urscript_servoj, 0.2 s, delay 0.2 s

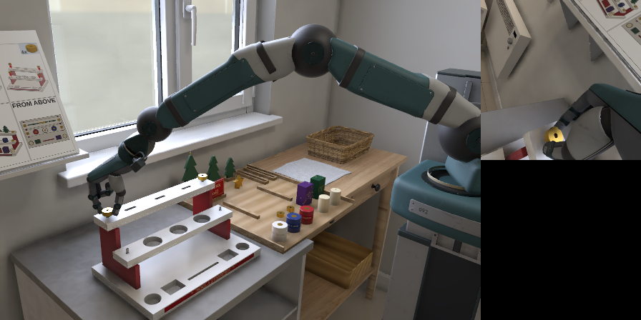R joints 55 60 64 19 0, 497 -602 987, 1 -1 -100, 57 -82 1, 11, tips 15 28 125, 15 63 126, 7 45 62. Torso joints 740. Base. Camera 935 196 1439, -70 -63 -35, -68 73 3
servoj([0.9631, 1.0468, 1.1143, 0.3243, 0.0022])
rq_move(227)
set_thumb([0.015, 0.028, 0.125])
set_index([0.015, 0.063, 0.126])
set_middle([0.007, 0.045, 0.062])
set_torso([0.740])
set_base([0.000, 0.000, 0.0000])

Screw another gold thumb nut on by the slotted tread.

servoj([0.9633, 1.0485, 1.1142, 0.3227, 0.0020])
rq_move(200)
set_thumb([0.015, 0.021, 0.125])
set_index([0.015, 0.072, 0.126])
set_middle([0.007, 0.045, 0.064])
